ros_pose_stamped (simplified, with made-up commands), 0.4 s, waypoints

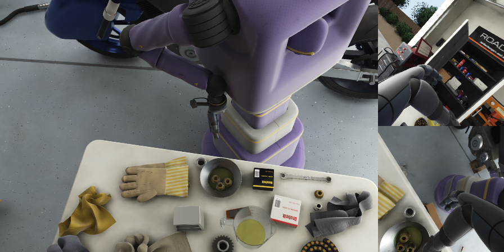R 87 -288 110, 67 -36 -65, -57 30 -76, 81, tips 17 -7 105, 26 89 107, 7 89 107. L 396 71 474, 12 -99 -5, -99 -11 -3, 83, tips 17 11 104, 26 -92 107, 7 -92 107. Camera 569 -589 1263, -43 18 -88, 55 83 -10
right_pose: {position: {x: 0.0872, y: -0.2878, z: 0.1102}, orientation: {x: -0.466, y: 0.779, z: -0.361, w: 0.213}}
right_gripper: {position: 0.0813}
right_thumb: {thumb_x: 0.0169, thumb_y: -0.0074, thumb_z: 0.1052}
right_index: {index_x: 0.0263, index_y: 0.0895, index_z: 0.1066}
right_middle: {middle_x: 0.0072, middle_y: 0.0895, middle_z: 0.1066}
left_pose: {position: {x: 0.3956, y: 0.0706, z: 0.4743}, orientation: {x: 0.535, y: -0.489, z: 0.521, w: 0.451}}
left_gripper: {position: 0.0826}
left_thumb: {thumb_x: 0.0167, thumb_y: 0.0108, thumb_z: 0.1042}
left_index: {index_x: 0.0263, index_y: -0.0917, index_z: 0.1066}
left_middle: {middle_x: 0.0072, middle_y: -0.0917, middle_z: 0.1066}

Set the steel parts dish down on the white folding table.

right_pose: {position: {x: 0.0823, y: -0.2857, z: 0.1232}, orientation: {x: -0.466, y: 0.779, z: -0.362, w: 0.213}}
right_gripper: {position: 0.0821}
right_thumb: {thumb_x: 0.0170, thumb_y: -0.0108, thumb_z: 0.1043}
right_index: {index_x: 0.0263, index_y: 0.0915, index_z: 0.1063}
right_middle: {middle_x: 0.0072, middle_y: 0.0917, middle_z: 0.1062}
left_pose: {position: {x: 0.3958, y: 0.0705, z: 0.4734}, orientation: {x: 0.535, y: -0.490, z: 0.521, w: 0.450}}
